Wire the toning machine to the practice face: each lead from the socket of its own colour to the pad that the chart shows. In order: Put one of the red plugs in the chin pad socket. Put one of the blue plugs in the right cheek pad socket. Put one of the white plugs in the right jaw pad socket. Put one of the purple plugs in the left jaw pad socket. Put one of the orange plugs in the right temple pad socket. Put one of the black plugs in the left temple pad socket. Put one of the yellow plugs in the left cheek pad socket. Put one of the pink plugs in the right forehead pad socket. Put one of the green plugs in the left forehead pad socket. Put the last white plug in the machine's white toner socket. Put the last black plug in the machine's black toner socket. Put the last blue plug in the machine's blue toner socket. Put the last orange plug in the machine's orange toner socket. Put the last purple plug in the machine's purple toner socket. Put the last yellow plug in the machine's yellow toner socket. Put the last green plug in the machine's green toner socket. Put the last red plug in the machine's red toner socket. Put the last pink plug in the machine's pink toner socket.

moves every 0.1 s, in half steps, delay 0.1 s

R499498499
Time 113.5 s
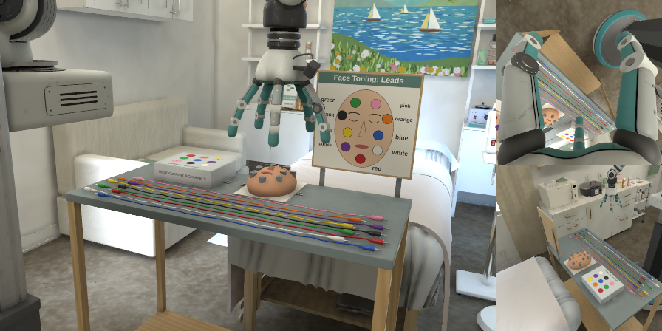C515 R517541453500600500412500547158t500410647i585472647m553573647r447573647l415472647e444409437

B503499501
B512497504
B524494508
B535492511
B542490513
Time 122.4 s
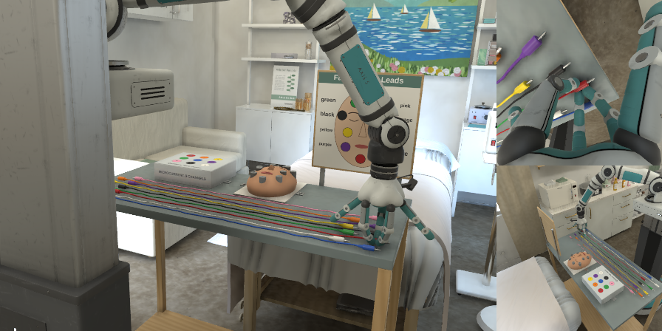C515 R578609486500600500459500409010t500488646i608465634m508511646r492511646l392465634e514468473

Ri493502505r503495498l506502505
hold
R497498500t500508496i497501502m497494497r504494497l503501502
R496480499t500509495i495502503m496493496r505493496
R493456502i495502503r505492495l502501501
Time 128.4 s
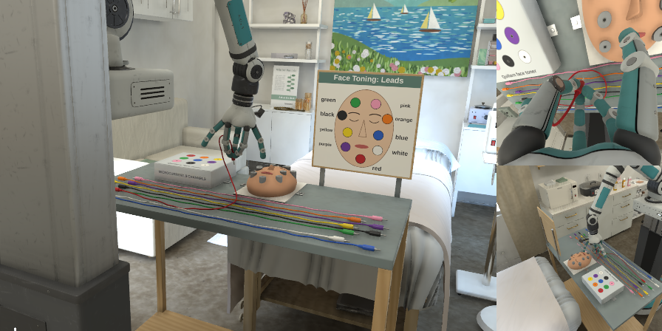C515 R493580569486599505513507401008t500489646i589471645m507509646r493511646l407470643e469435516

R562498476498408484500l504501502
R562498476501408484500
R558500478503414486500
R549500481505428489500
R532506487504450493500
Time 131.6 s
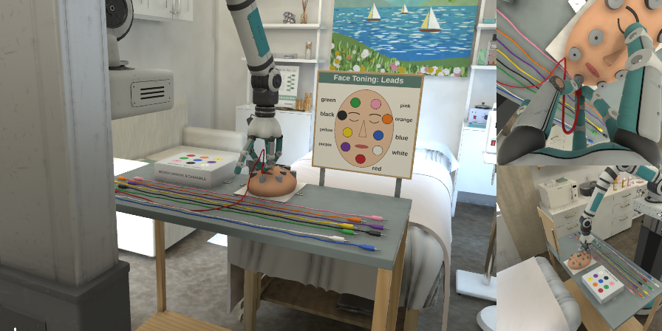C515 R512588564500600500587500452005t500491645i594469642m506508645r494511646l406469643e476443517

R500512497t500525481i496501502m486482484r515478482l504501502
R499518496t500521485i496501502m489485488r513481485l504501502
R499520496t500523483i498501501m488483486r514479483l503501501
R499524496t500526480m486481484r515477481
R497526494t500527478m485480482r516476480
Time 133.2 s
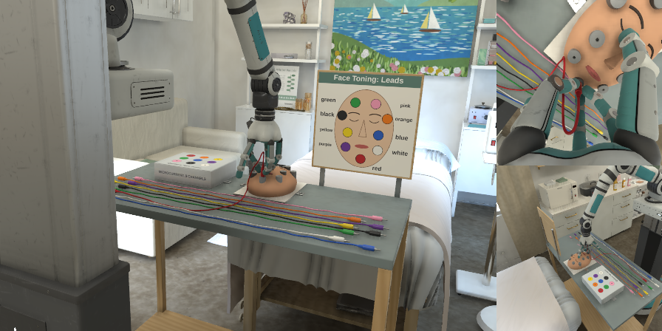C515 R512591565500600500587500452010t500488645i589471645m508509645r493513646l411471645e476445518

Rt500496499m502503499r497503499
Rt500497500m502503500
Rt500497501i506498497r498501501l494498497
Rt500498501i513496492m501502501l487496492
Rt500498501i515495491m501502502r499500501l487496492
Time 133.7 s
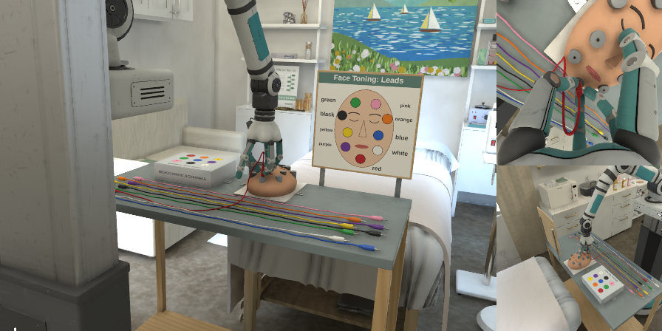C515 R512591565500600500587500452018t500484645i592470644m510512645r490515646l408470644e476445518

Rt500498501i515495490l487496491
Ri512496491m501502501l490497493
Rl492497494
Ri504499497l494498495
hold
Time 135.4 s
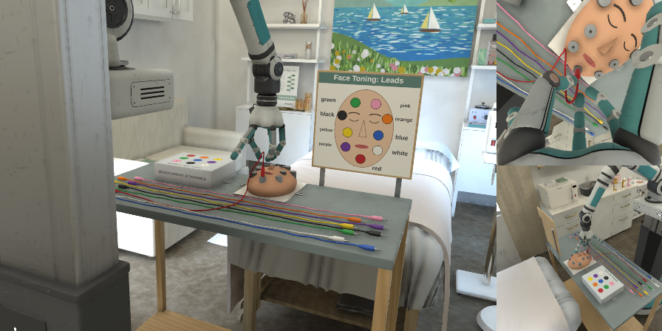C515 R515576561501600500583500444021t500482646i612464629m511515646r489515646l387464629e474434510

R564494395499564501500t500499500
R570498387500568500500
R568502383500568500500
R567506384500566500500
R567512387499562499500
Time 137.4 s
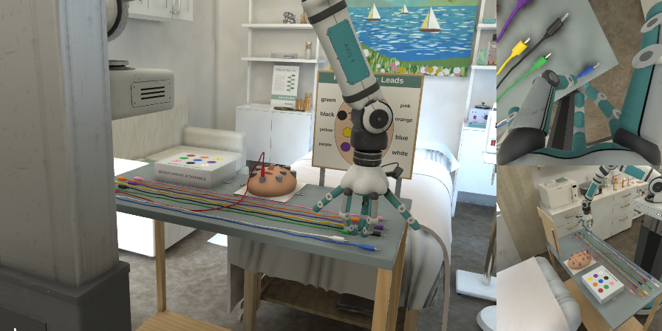C515 R566600478500600500459500409022t500481646i612464629m511515646r489515646l387464629e509453469

hold
R496498501
R496496501
hold
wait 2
R508510494
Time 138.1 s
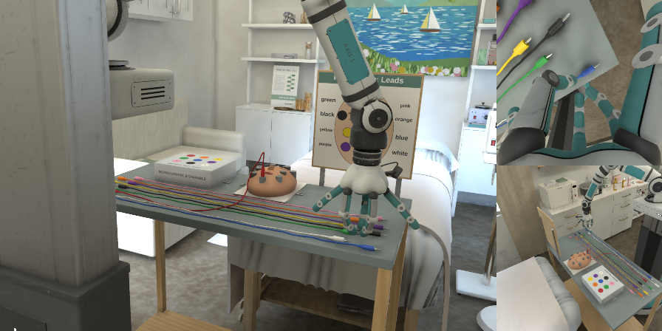C515 R566600478500600500459500409022t500481646i612464629m511515646r489515646l387464629e509453469

R518522490
R518534490
R513538493
R504530496
R499518499
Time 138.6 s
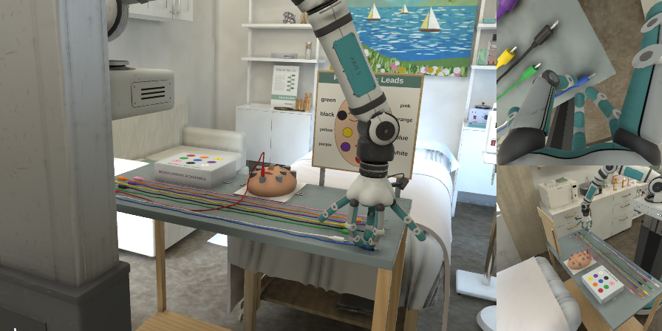C515 R569608476499600500459500409022t500481646i612464629m511515646r489515646l387464629e512461469

hold
hold
Rt500502500m498498500r501498500
Rt500504500m498497500r502497500
Rm497497500r502496500
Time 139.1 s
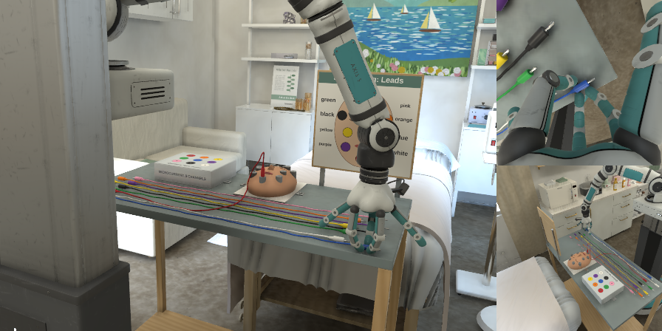C515 R570609476500600500459500409017t500484646i612464629m510513646r491513646l387464629e513462469

Rt500504500m497497500r502496500
R497502500t500504500m498497500r502497500
Rt500504500m498496500r503497500
Rt500499500m500499500r501500500
Rt500503498i499500501m499498498r502497498l501500501
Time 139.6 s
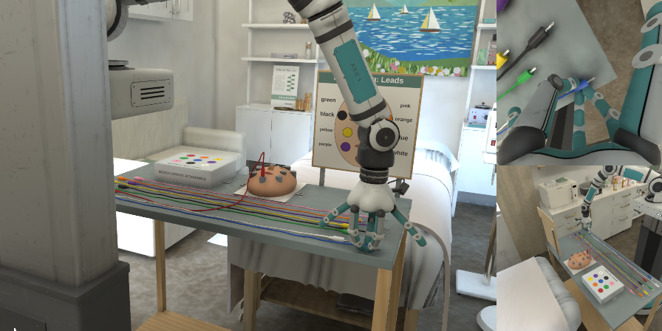C515 R570609476500600500459500409011t500486647i612464629m508511647r492511647l387464629e513462469

Rt500506496i494502505m497496496r503495496l506502505
Rm497496497r503496497
Ri494502505l506502505
Ri494502505l506502505
Ri494502505l506502505
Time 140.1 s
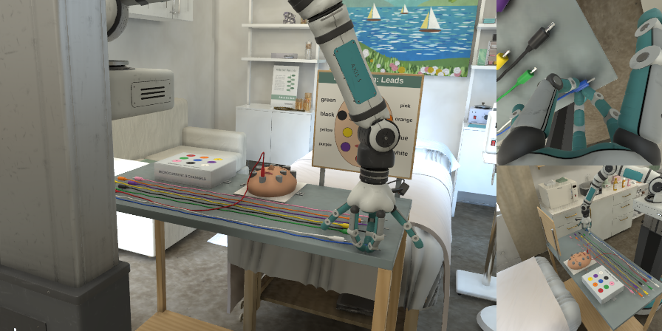C515 R570609477500600500459500409009t500487646i604466636m507510646r493510646l395466636e513462469

Ri494502504l506502504
Ri494502504r502496498l506502504
R496490499t500508496i494502504m496495497r503494497l507502504
R496472499i493502504m496494497l507502504
R490446507r504493496l507502504
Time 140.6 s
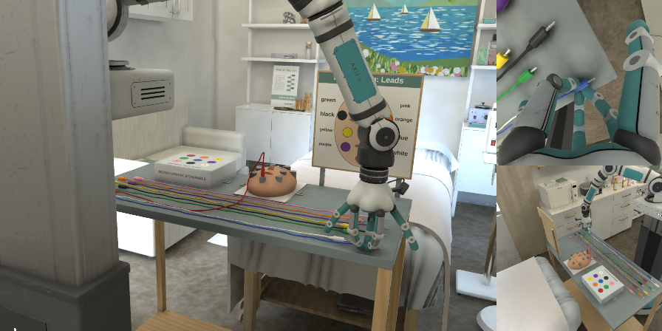C515 R569605477500600500459500409009t500488646i595469643m507510646r492510646l405469642e512460469

R476422522503502503500l506502503
R457414542504502504500i497501501l505501502
R439420561506504506500
R428430572507506507500i497501501
R424434576510506507500
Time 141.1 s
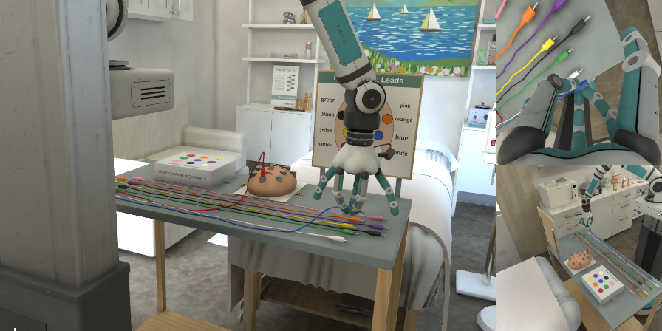C515 R555585492496600505456503410009t500487646i590471645m507510646r493510646l411471645e502441474

R421440579510506507500
R420446581509506508500
R417456584507508507500
R414466587507510507500
R413474588507510507500
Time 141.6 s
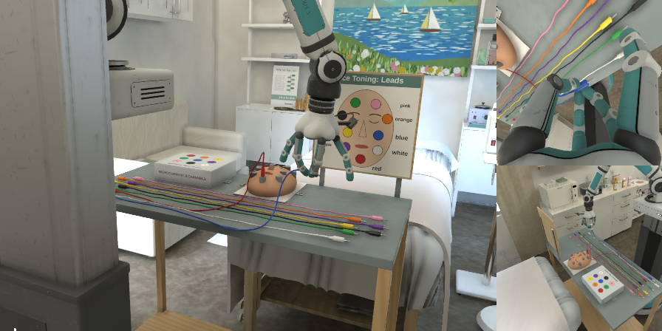C515 R535574512492599512450506414009t500487646i589471645m507510646r493510646l411471645e488427482

R413484588507510504500
R413492588507510504500
R411496589507512504500
R411498589507512504500
R413498588507512504500
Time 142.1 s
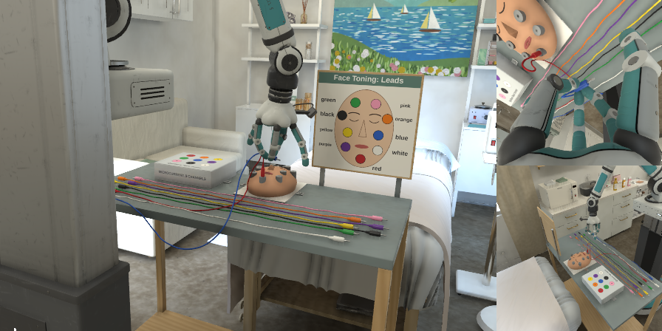C515 R509571540490598519440509421009t500487646i589471645m507510646r493510646l411471645e476423493

R413496588506512503500
R413498588506512503500
R411498589507512504500
R413498588507512504500
R420510584506510503500
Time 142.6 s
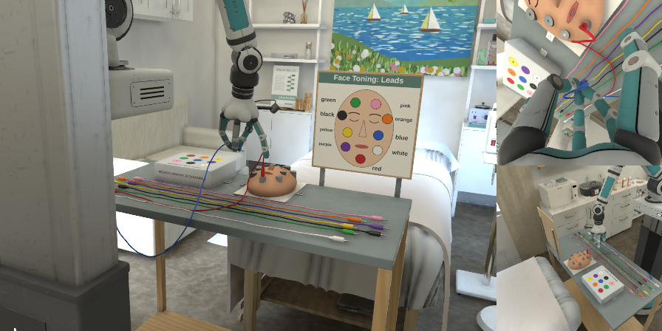C515 R485571564490597524431511428009t500487646i589471645m507510646r493510646l411471645e464423505

R431532572506508503500
R447554555504506501500
R468570533
R483570517
R492556509
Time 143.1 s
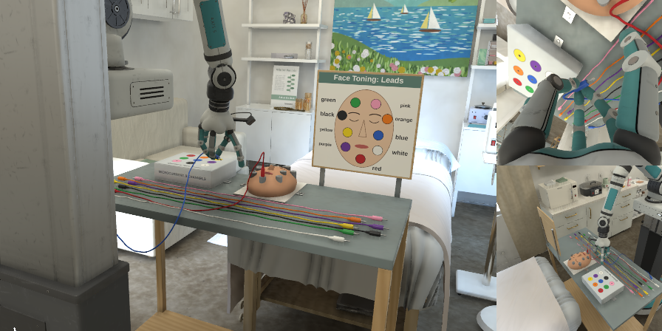C515 R475586575490596526429511431009t500487646i589471645m507510646r493510646l411471645e461434519

R496534504
R497514500
hold
hold
hold
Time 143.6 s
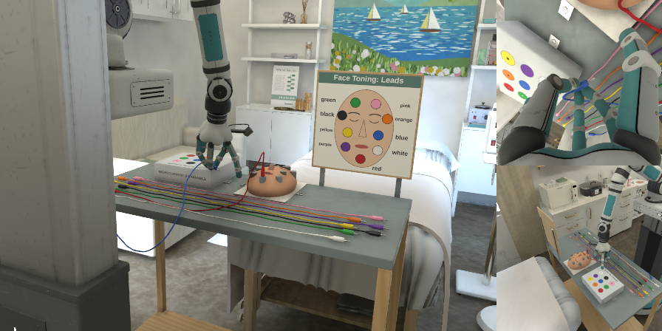C515 R474591576490596526429512431009t500487646i589471645m507510646r493510646l411471645e461438522

hold
R503498497
R504498496
hold
hold
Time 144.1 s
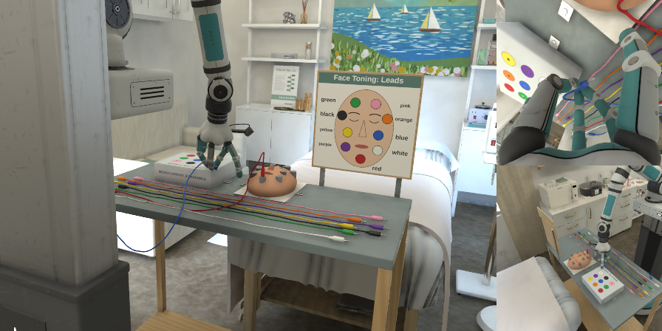C515 R474591576490596526429512431009t500487646i589471645m507510646r493510646l411471645e462438522

R501498499
hold
R500500497
R500510500t500506497m498495497r503495497
R499520504t500505498m498496498
R499522504t500504498r502496498l499500500
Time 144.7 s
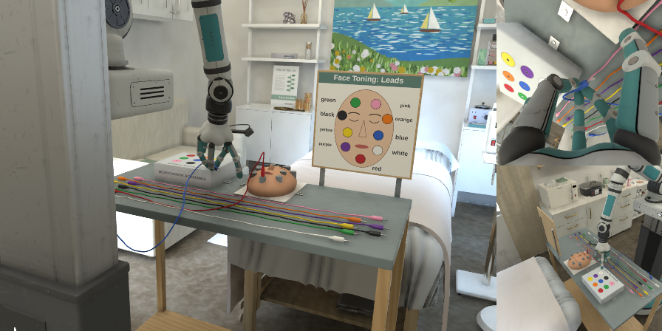C515 R474593577490596526429512431009t500487646i589471645m507510646r493510646l411471645e462440523

R499518501i501500500m499497498l498500500
R499514501i502499499r501497498l497500499
R497518503t500504498i503499499r500497499l497499499
R496520504i504499498m499498499r500498499l497499498
R497516503l497499498
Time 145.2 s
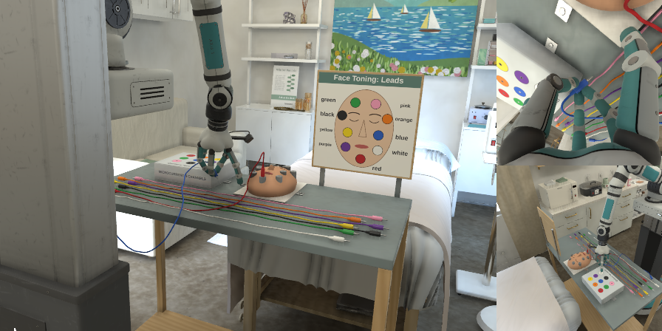C515 R474598578490596526429512431009t500487646i592470644m508510646r493509645l407470644e463444526

Ri503499498m498498499r502498499l497499498
hold
Ri502499499r501498499l498499499
hold
hold
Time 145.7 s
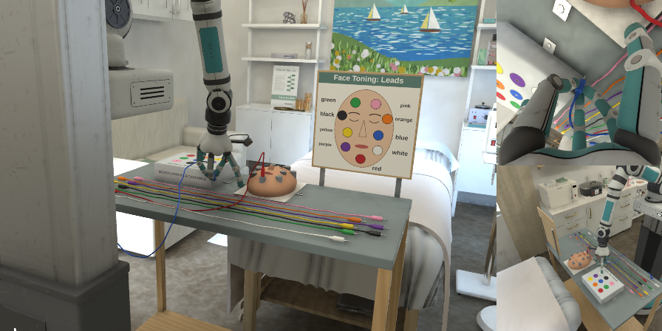C515 R474599578490596526429512431009t500487646i596469642m508510646r494510646l404469642e463445526

hold
hold
R504482490t500505498i501500499m497497498r502497499l499500499
R508458483t500508496i499500501m495494496r503495497l501501501
R510424481t500509495i496501502r504494496l504501502
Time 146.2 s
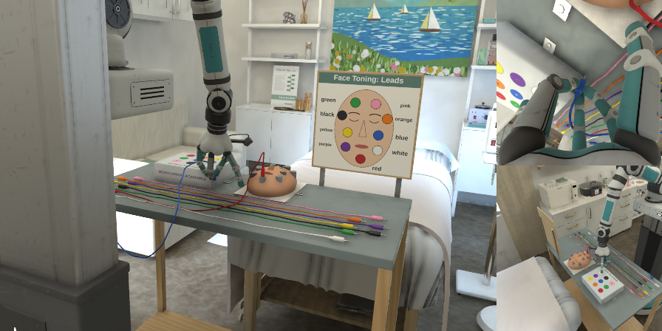C515 R474595577490596527429512431009t500488646i597469641m508510646r493510646l403469641e463441524

R508398483i495502503m494493496l505502503
R510394487500492500500r504494496l505501502
R515408493497482500500i496501502l504501502
R540444496494458497500i497501501
R565478499491432495500
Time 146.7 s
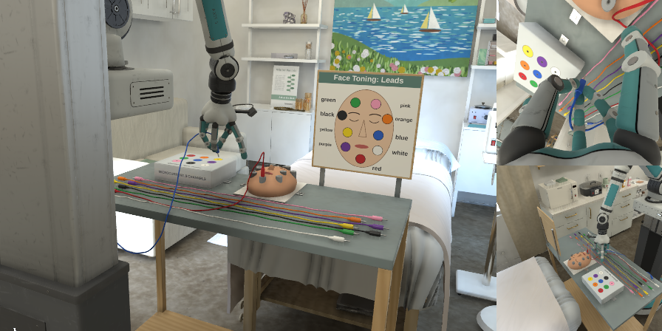C515 R479572575488596524441512420008t500488646i590471645m507510646r493509646l410471645e460426511

R581496500490414493500
R588498498490406490500
R588498495493402487500
R586498494497402486500
R585498496498404484500
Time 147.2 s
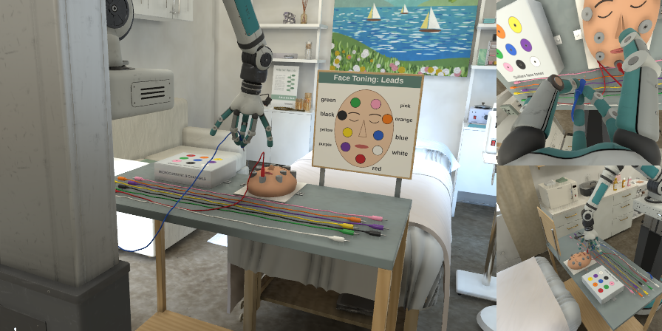C515 R500571574485599504516507401008t500488646i589471645m507510646r493509646l410471645e470435515

R585498496501404484500
R583498497503404486500
R582500496505408486500
R568518496505424489500
R548534496504444493500
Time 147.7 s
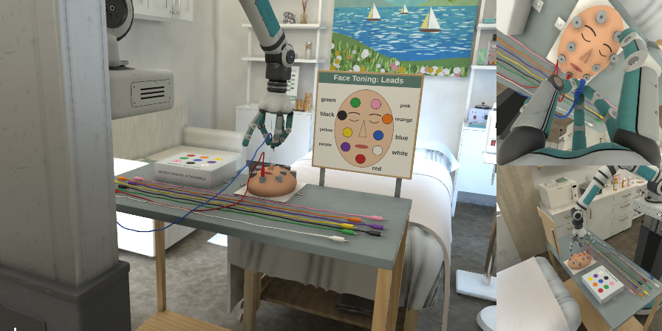C515 R523572573498600499586502449008t500488646i589471645m507510646r493509646l410471645e477442515

R524544498503470497500
R507542498501490499500
R499526499501498499500
hold
hold
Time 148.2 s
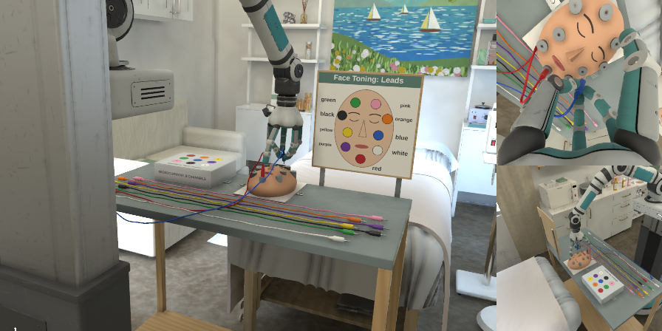C515 R528582573500600500595500468008t500488646i589471645m507510646r493509646l410471645e480448517

R500498497
hold
R500500497
R499508496t500507496m496494496r504495497
R497518492t500506497m497495497r503496498
R497520492t500505497
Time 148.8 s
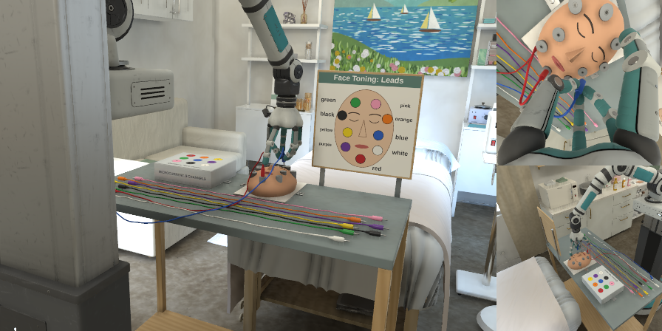C515 R528583573500600500595500467008t500488646i589471645m507510646r493509646l410471645e481449517

R499516496
R499512499m497496497
R499508499i501500500
R501504504t500505498r503497498l499500499
R503500511i502499499l498500499
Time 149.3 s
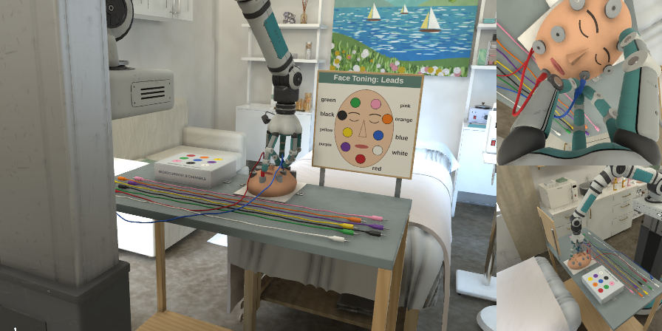C515 R528587573500600500594500467008t500488646i590471645m507510646r493509646l410471645e481451518

R503500514m498496498
R503500514l498499499
Ri501500499
R500502503
hold
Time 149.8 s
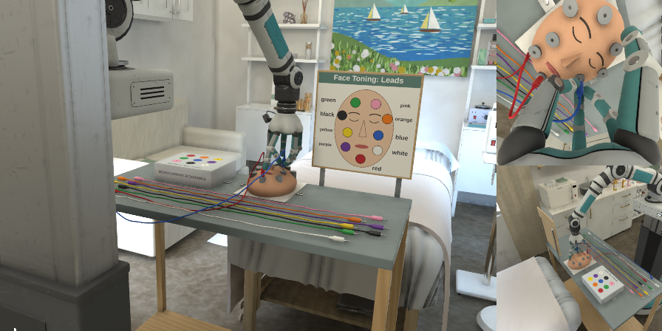C515 R529587575500600500594500467008t500488646i592470644m507511646r493509646l408470644e481453519

hold
hold
hold
R499492499
R499484499
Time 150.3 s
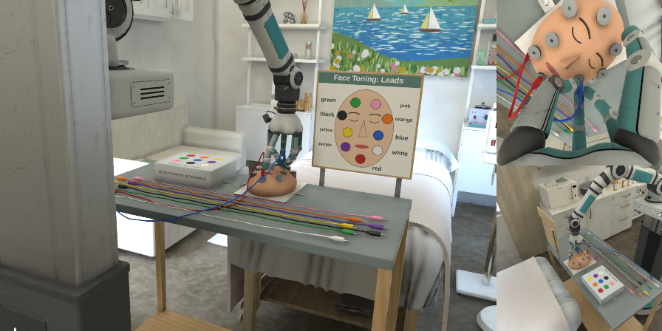C515 R528586575500600500594500467008t500488646i592470643m507511646r493509646l408470644e481453519

R501478496
R501476493
R501482493
R500492497
hold
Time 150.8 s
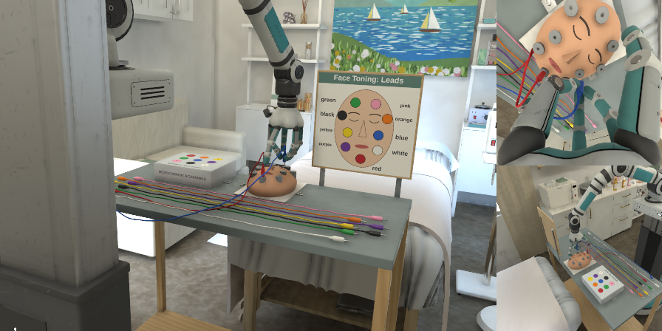C515 R529582575500600500595500467008t500488646i592470643m507511646r493509646l408470644e481450518

hold
Ri501499500m499496498l499500500
hold
hold
R497498497
